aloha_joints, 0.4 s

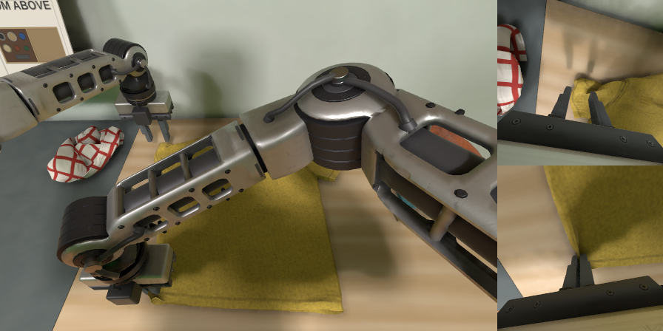R joints 85 -22 -111 87 -94 71 108, 245 168 814, 1 0 -100, 4 -100 0, 3. L joints 77 28 -82 55 -103 82 29, 595 233 854, 7 0 -100, 4 -100 0, 33. Torso joints 396. Base. Head 0 48. Camera 119 0 1268, 67 0 -74, 0 -100 0
[1.341, 0.484, -1.426, 0.953, -1.789, 1.423, 0.503, 0.30, 1.484, -0.381, -1.937, 1.512, -1.643, 1.235, 1.885, 0.03, 0.396, 0.000, 0.000, 0.000, -0.001, 0.837]

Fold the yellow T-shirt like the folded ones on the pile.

[1.286, 0.462, -1.438, 0.899, -1.803, 1.355, 0.470, 0.30, 1.479, -0.381, -1.943, 1.510, -1.647, 1.229, 1.884, 0.03, 0.396, 0.000, 0.000, 0.000, -0.002, 0.835]
